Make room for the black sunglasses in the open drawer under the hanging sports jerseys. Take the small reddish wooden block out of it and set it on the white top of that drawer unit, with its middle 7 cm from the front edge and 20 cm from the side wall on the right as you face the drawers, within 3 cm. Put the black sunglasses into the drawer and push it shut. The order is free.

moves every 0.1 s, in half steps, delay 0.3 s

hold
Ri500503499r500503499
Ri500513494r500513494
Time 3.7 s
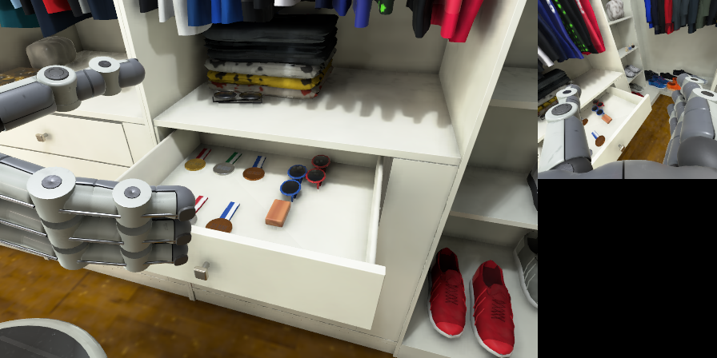C535 R471530313589515542536532412152t500408676i530590678m500590678r470590678e425424303

Ri500520490r500520490
Ri500528482r500528482
Ri500522485r500522485
Ri500515489r500515489
Ri500508494r500508494
hold
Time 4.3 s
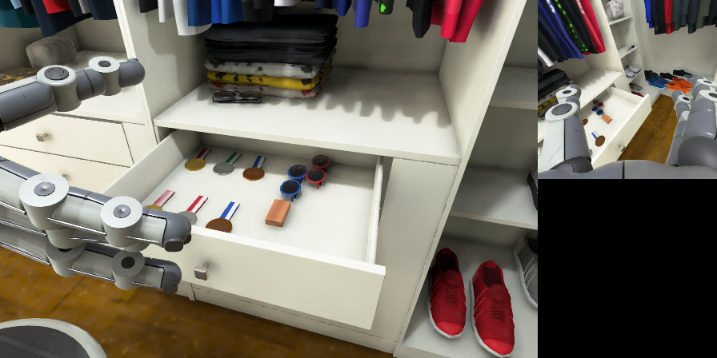C535 R471530313589515542536532412152t500408676i530609669m500590678r470609669e425424303

R500500500t500501500m500499500
R503504507504500505500t500509500m500491500
R509512519510502517500t500512500m500488500
R514522535516504529500t500511500m500489500
R518530547524508539500t500509499m500490499
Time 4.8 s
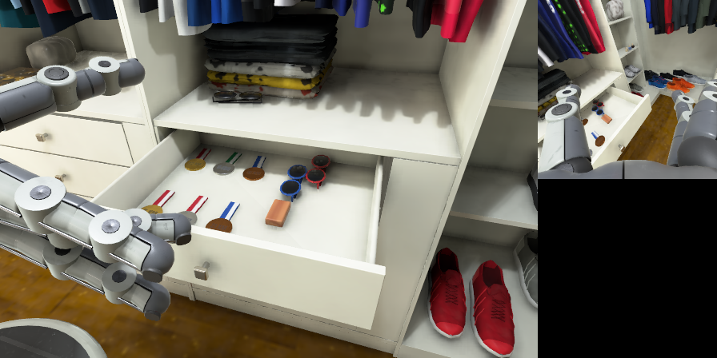C535 R471530313589515542536532412152t500407676i530624658m500590678r470624658e425424303

R520534551526510546500t500508499m500489499
R522536552525512547500t500507500m500489500
R523536553524516549500t500507500m500488500
R525538555522518548500t500507500m500488500e473466559
R524536556521520547500t500507500m500488500e472470546
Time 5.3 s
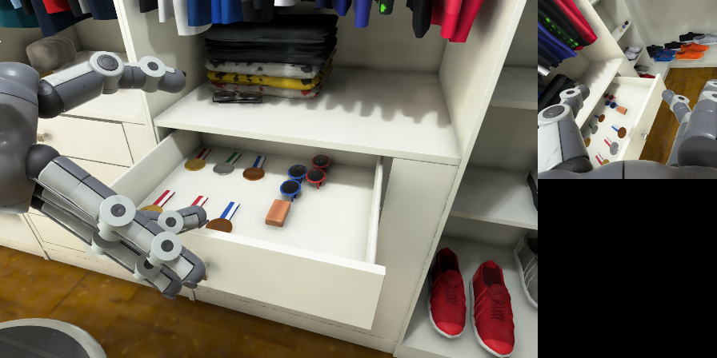C535 R475537323584533543519556419126t500423676i530623658m500572678r470623658e425420320

R524538556520524548500t500508500m500488500
R525538557520526548500t500508500m500488500
R525538557518526547500t500509500m500488500
R524540556515528548500t500510500m500489500
R524540556514530546500t500510500m500495500e499500504
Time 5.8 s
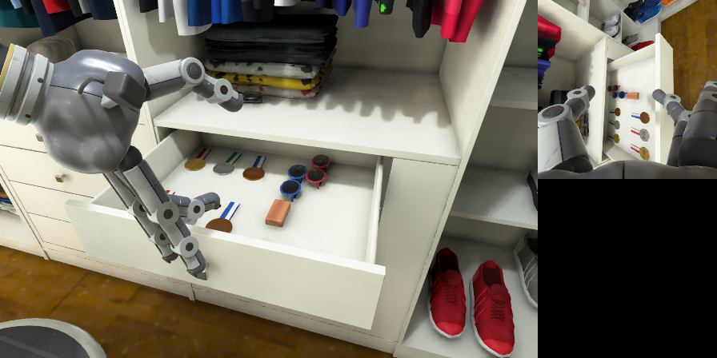C535 R482550339569561539472572437097t500433676i530623658m500553678r470623658e419413334

R524540556511532543500t500510500m500496500e509504474
R523538553510532541500t500509500e517512458
R521534547507530539500t500511500e522520455
R518528540504526532500t500501500m500497500e525526444
R516526533501524526500t500508499i500499501m500485497r500499501e530536423
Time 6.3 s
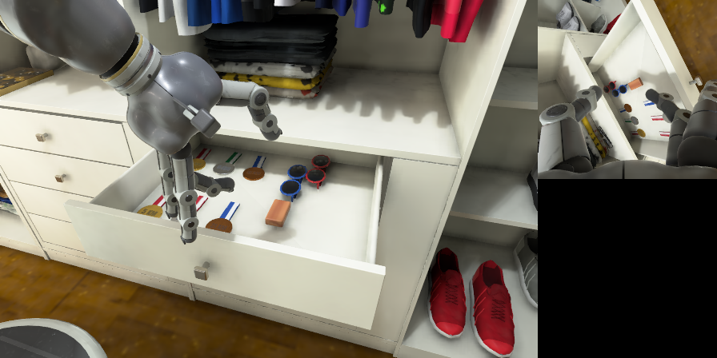C535 R489561355549581532429559461073t500446676i530623658m500542678r470623658e418413336

R517526532503524524500t500505500i500501499m500499500r500501499
R519528538502528528500m500503500
R524532546501534533500t500503500i500502498r500502498
R523536553500536534500
R522538555497538535500i500503497
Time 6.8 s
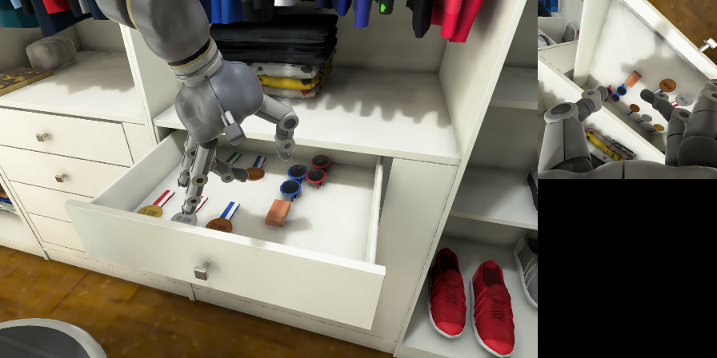C535 R494569365532591525408537484056t500455676i530623659m500534677r470623659e426422319

R522538555495540535500r500503497e538588539
R520536551492538531500e535596537
R515530538493528524500e524580532
R511520525494520515500e515562523
R507508515497510508500e507536510
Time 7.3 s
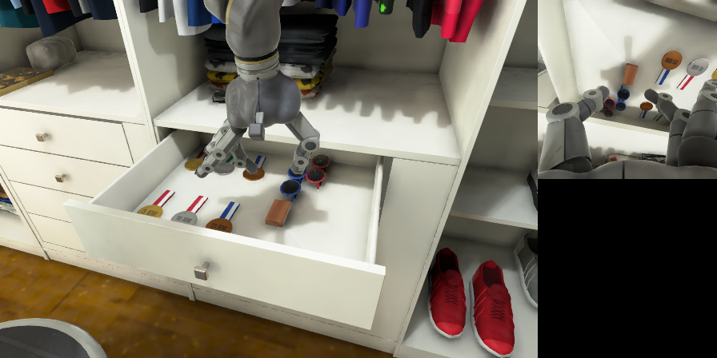C535 R500579380507598516402504519060t500457676i530622659m500540678r470622659e437444318

R502502504499504502500
hold
hold
R500524503e504524498
R500550507e507548500
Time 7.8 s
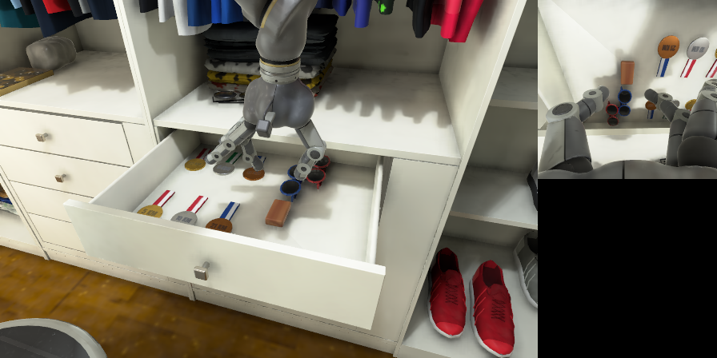C535 R501583385499599512405495532060t500457676i530622659m500540678r470622659e441459323

R498576513e507566510
R499588519
R497586518
R499572512
R498552506
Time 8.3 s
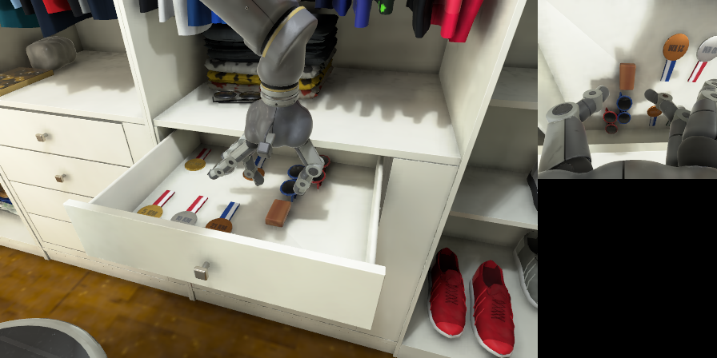C535 R501595387498599512405495532060t500457676i530622659m500540678r470622659e442468324

R499534502
R500516500
hold
hold
Rt500504500i500502498m500496501r500503498
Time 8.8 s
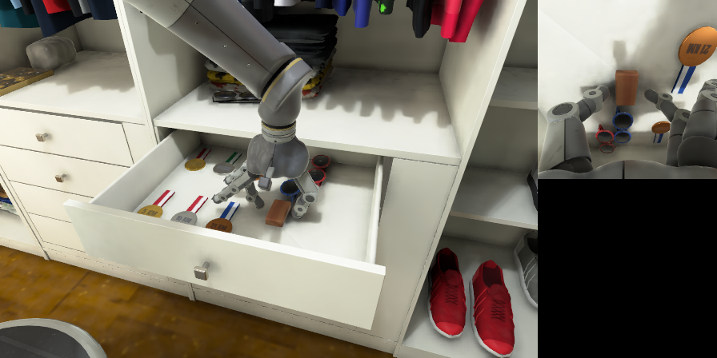C535 R501611389499599512405495532060t500457676i530622659m500540678r470622659e442482329

Rt500512500m500488501
Rt500512500m500488500
Rt500513500m500487500
Rt500506500m500494500
Rt500506500m500495500
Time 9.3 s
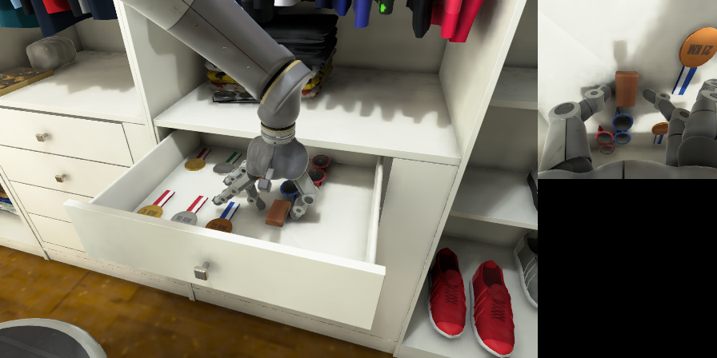C535 R501611389499599512405495532049t500462676i530622660m500534679r470624658e442482329

Rt500502499m500496498r500499501
Ri500500499m500495498r500495505
Rt500502499i500499501r500493506
Ri500498501m500496499r500493506
Rr500497503
Rr500497502
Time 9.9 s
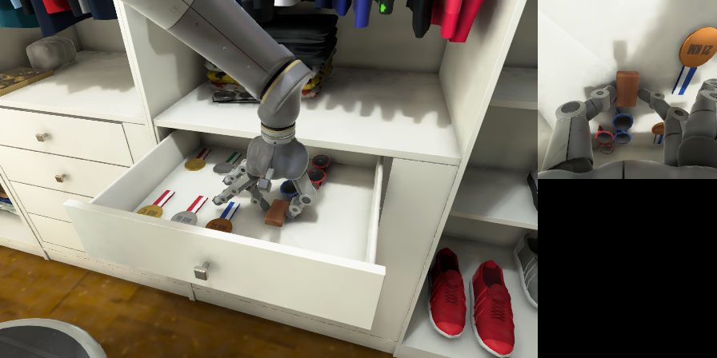C535 R501611389499599512405495532035t500469676i530621660m500527678r470624657e442482329

Ri500495503r500498501
R500496500500502500500i500495504r500500499
R504478501
R509458501504504498500
R522436501509510494500
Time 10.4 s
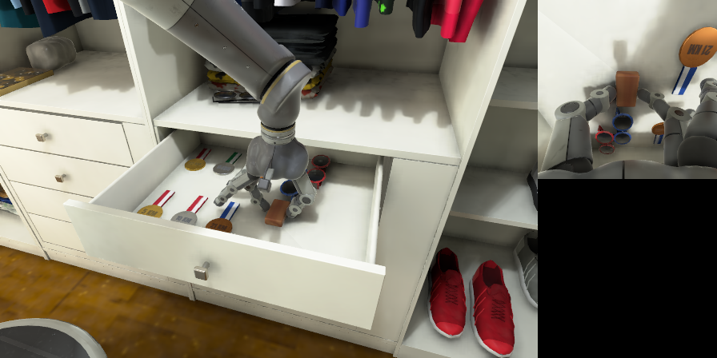C535 R501611389499599512405495532035t500469676i530618662m500527678r470616665e442482329

R536422498513514492500
R544414500515516493500
R547414504515518493500
R550414513516518492500e498468469
R553420518514518490500e499484474
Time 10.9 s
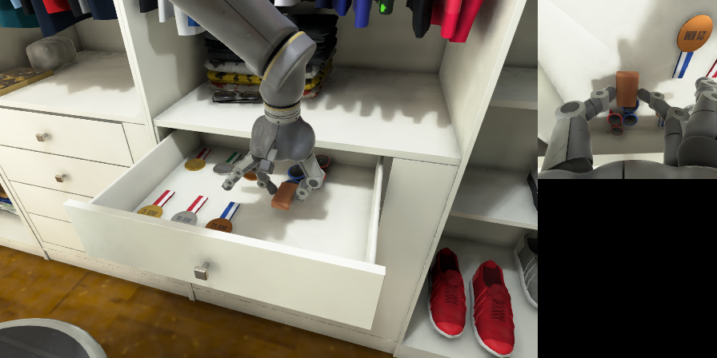C535 R506598389504598517408497539035t500469676i530613666m500527678r470612667e442472324

R560430530514516490500
R563440542516516492500
R565454556516518492500
R568472560515520489500
R565488564515518489500e501542547
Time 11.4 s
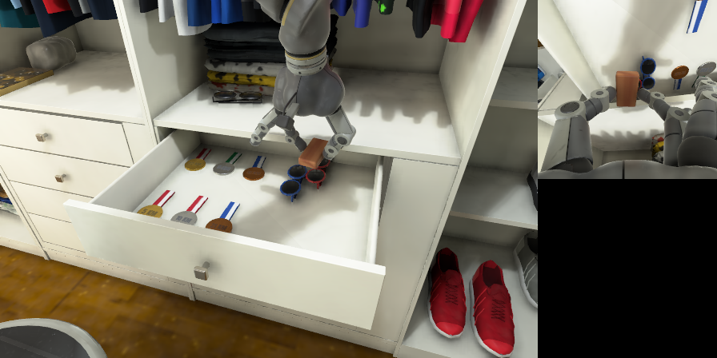C535 R520576394515594529415498553035t500469676i530613666m500527678r470612667e442465318

R559496559514516490500e502556548
R544506546509510494500e495552545
R530508531506506495500
R514506518
hold
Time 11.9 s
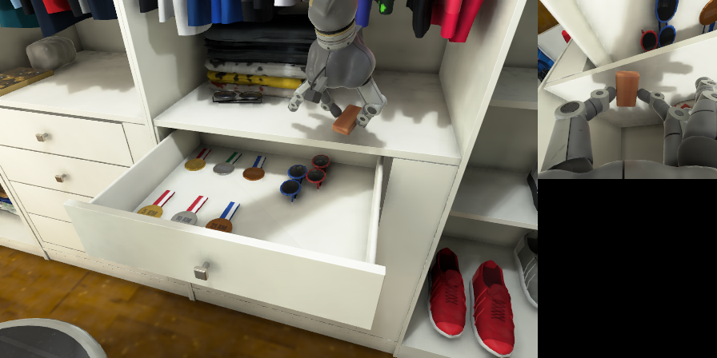C535 R537568408527589538424495565035t500469676i530613666m500527678r470612667e442474331

hold
hold
R504512505
R507524510
R508528513
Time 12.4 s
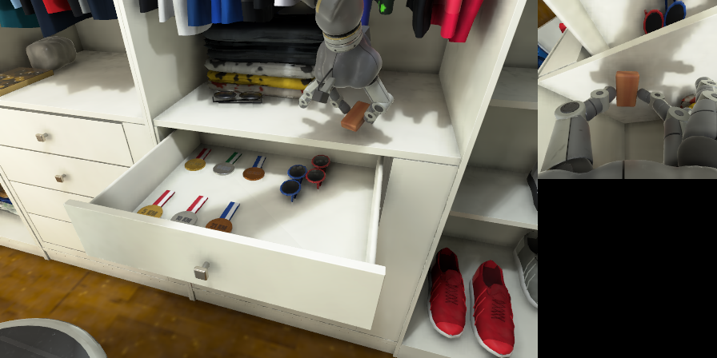C535 R542569414531586540426495568035t500469676i530613666m500527678r470612667e442479336

R509522509
R505518506
R504518505m500498499r500505496
R502512504t500501500m500499500r500502499
Rt500499500m500501500r500501500
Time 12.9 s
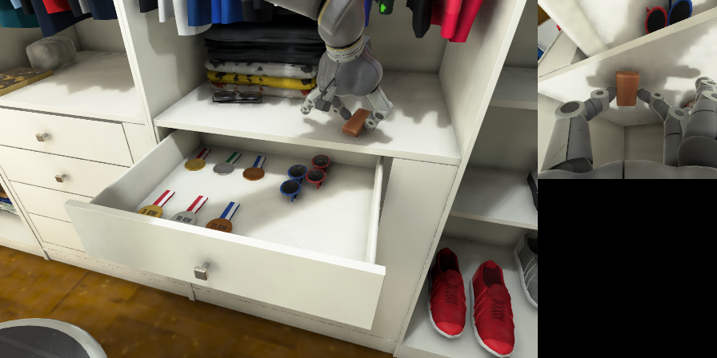C535 R544574416530586540426495567035t500469676i530613666m500527678r470612667e440487343

Rt500497500m500502500
Rt500496500m500503500
Rt500495500m500504500
Rt500491500i500505496m500508500r500506495
Rt500494500i500508494r500507494
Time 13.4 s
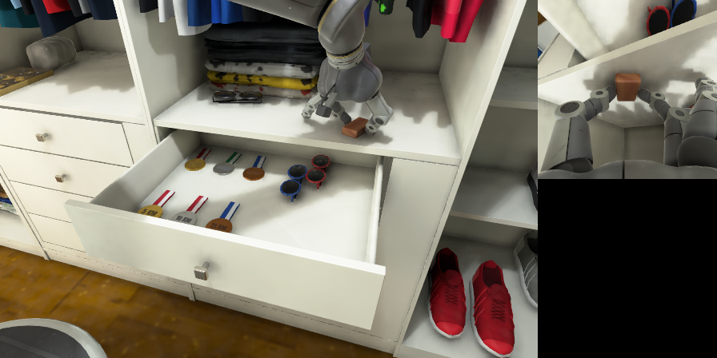C535 R545577417531586540426495568037t500468676i530613666m500528678r470613667e439490346

Ri500509493r500510492
Ri500507494
Rt500500499r500509493
Ri500503498
Rr500504496
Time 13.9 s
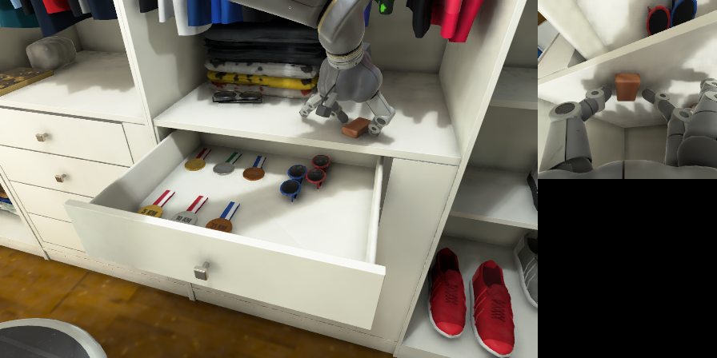C535 R545577417531586540426495568052t500461676i530619662m500536678r470613666e439490345

hold
Rr500504496
R499496502t500496501m500504500r500505496
R493486500500500497500t500487501m500513500
R485478494499500492500t500479501m500521500
R478476487500500490500t500474500m500526500r500501499e516434433
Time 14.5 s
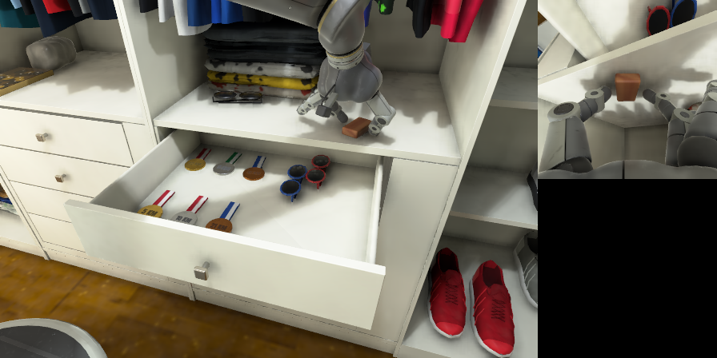C535 R545577417531586540426495568053t500461675i530625657m500537678r470621660e439490345

R468478490501500488500t500473499m500528499
R459482493499498484500t500470499m500528499
R451486492497498483500t500474499m500523499
R451486492499498484500t500485500e490410497
R460490498500496490500t500493500e489434509
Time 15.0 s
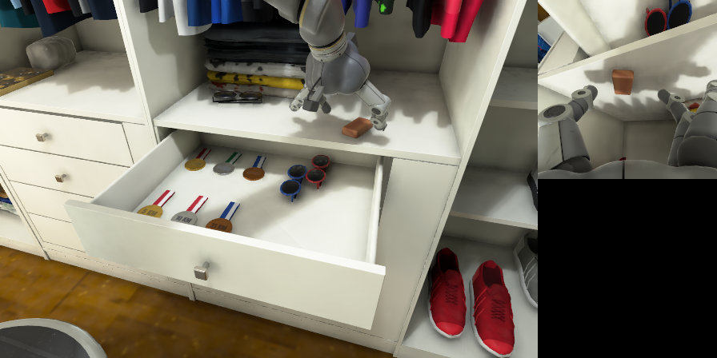C535 R539571415539583539427502568113t500432676i530625657m500569679r470625656e442475333

R470494501499496494500t500496500e491458513
R477494505498496496500t500496499e490466517
R477494505499498494500t500498500e489464526
R475494504499498494500e484458540
R468506507498496499500e473456569
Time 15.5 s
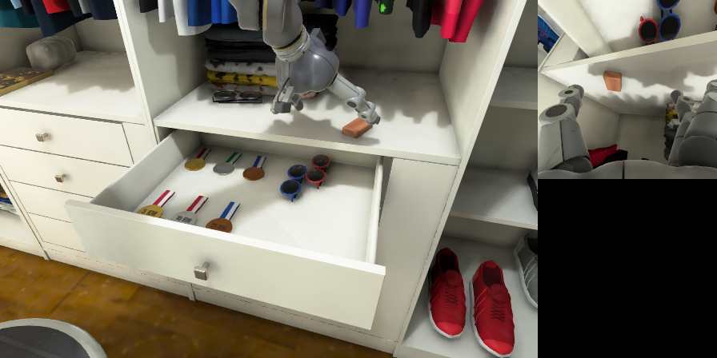C535 R529569414547579540426511566152t500412676i530625657m500587678r470625657e440454333

R474500506498496499500e462454595
R480488503499498494500e457456595
R482484502497498493500e461466575
R474486501499496492500e458472573
R446478521500488490500e445460574
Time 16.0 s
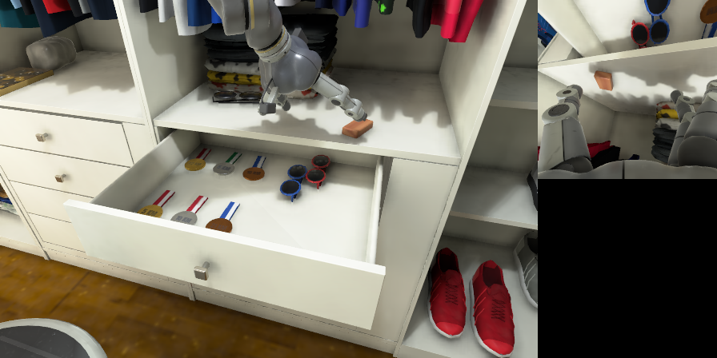C535 R523568416548578541424514564152t500410676i530625657m500587678r470625657e433443349

R418470533500482493500e442450562
R409464538502474497500
R411468540503470502500
R417474537506466509500
R424480534506464512500
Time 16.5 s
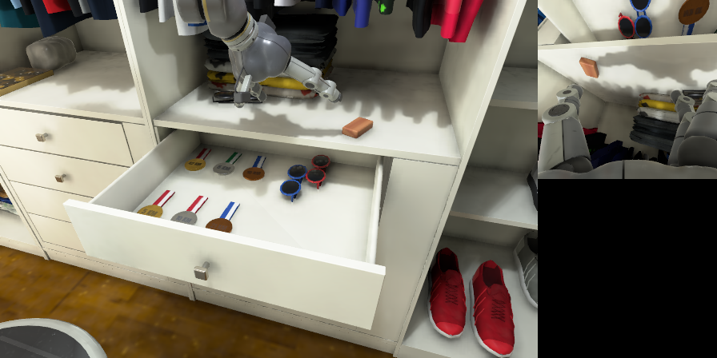C535 R507561421549574547419519555152t500410676i530625657m500587678r470625657e420432367

R434482527508466516500
R442486523510466517500
R446490518510466517500
R451492514510470517500
R462494512508478513500
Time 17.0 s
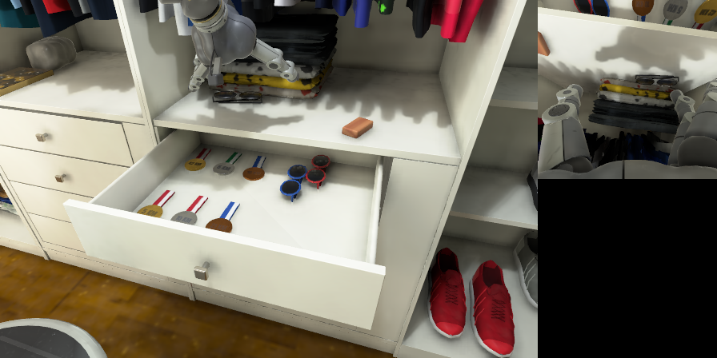C535 R488555429529574561406511531152t500410676i530625657m500587678r470625657e419423358

R477496508506486509500
R489498505503492507500
hold
R500500500
hold
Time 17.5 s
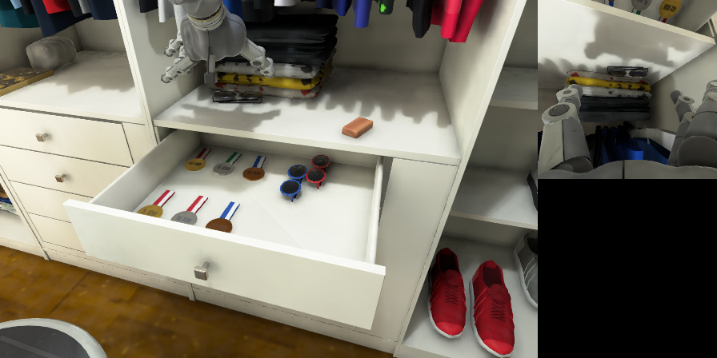C535 R476553433505571571400498509152t500410676i530625657m500587678r470625657e422424355

hold
R498518506501504498500
R496540512501508498500
R494562518503510500500
R496572527504510498500
R499570543502510497500
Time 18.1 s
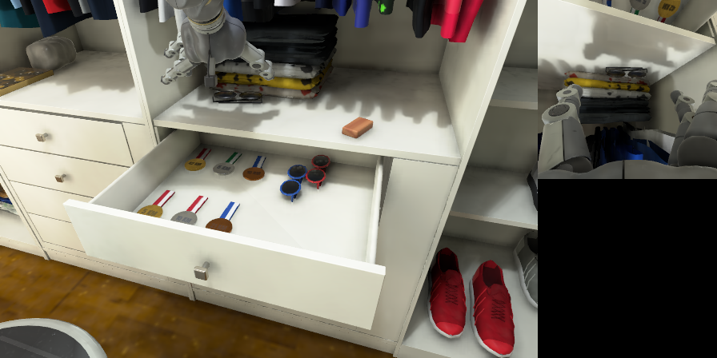C535 R475554434504570571400496509152t500410676i530625657m500587678r470625657e422426355

R504558564502508497500
R506540578
R505524582500502500500
R505514572500502500500e496538537
R504512557
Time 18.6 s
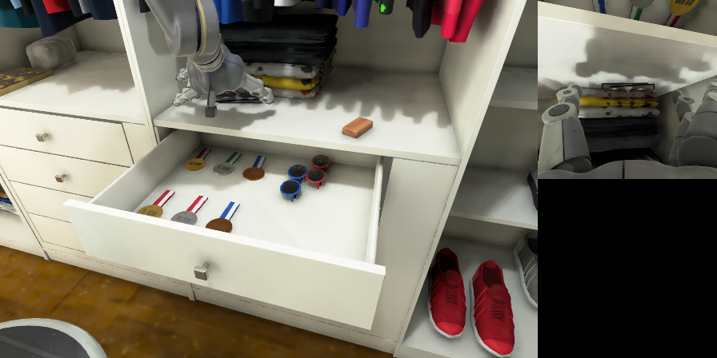C535 R475572446511568572402497517152t500410676i530625657m500587678r470625657e428440360

R505510538
R503510524
R499506512
R500502503
hold
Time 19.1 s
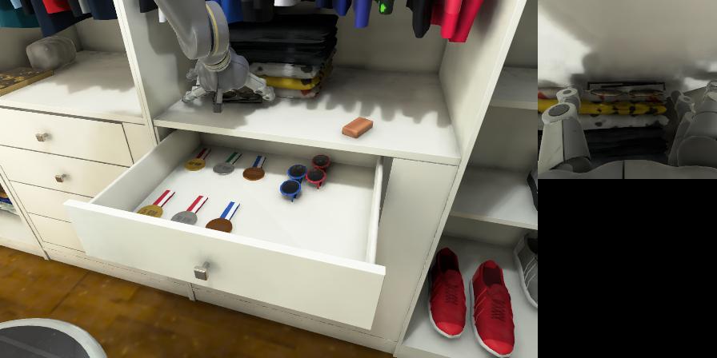C535 R477577462511568572402497518152t500410676i530625657m500587678r470625657e427450370

R501500498t500504500m500495501
Rt500511499m500487500
Rt500511499
Rt500510499m500489499
Rt500507500m500495500
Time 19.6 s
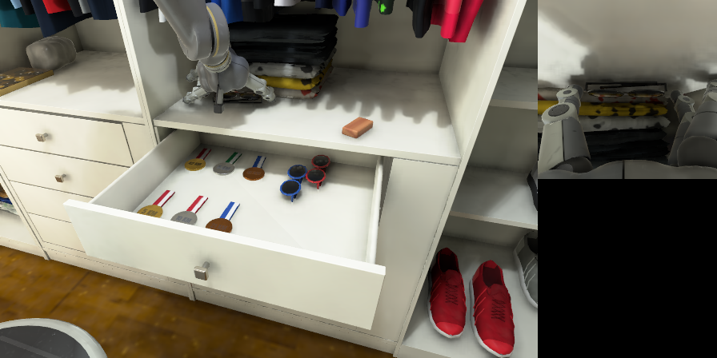C535 R477577463511568572402497518149t500412677i530625657m500585678r470625657e427451371

Rt500498501m500497501r500499501
Rt500497501i500495504m500495502r500495504
Rt500498501i500493506m500491502r500494505
Rt500503501i500493506m500494501r500493506
Ri500492506r500492506
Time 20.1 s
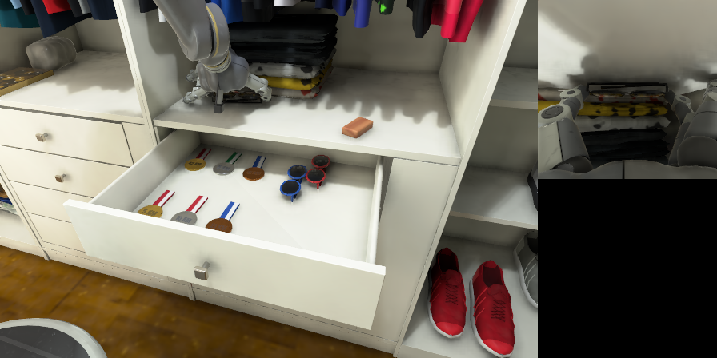C535 R477577463512568572402498518131t500420676i530624657m500574678r470625657e427451371

Rt500505501m500496500r500493505
R501498498
R504488483i500494504r500496502
R507480463
R512478435500502500500
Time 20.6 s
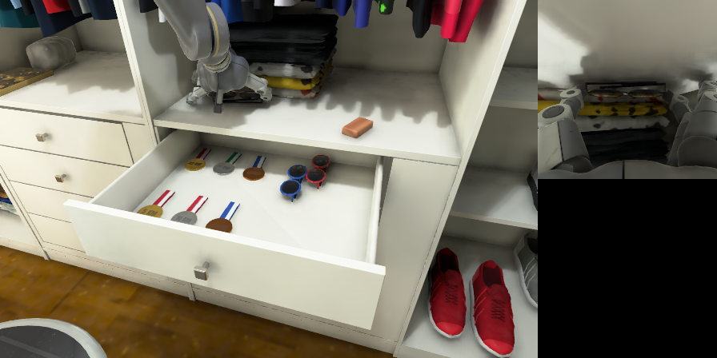C535 R477577463511568572402497518129t500419676i530616664m500572678r470614666e427451371

R517482414
R518488402497502500500
R519490398496504502500
R519486398496506502500
R520484399493506503500
